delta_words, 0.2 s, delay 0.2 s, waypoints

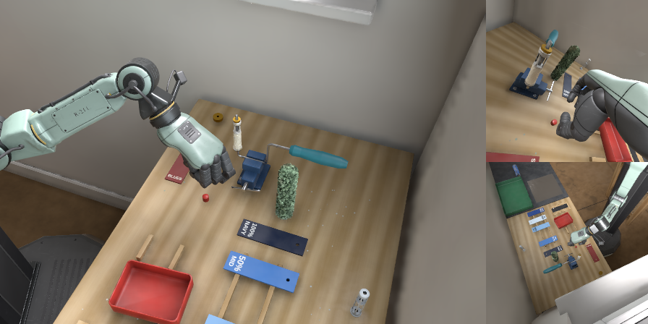R -81 775 613, 5 100 -3, 82 -6 -58, 15, tips 22 32 129, 23 80 130, 8 52 89, -13 48 80. Base. Camera 859, 0 76 64, 100 1 0

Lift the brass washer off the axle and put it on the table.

R right 32 up 83 away 33 tipaway 1 ccw 3 tipleft 1 open 1t500500500i500501499m500500500r500500500 B500500500
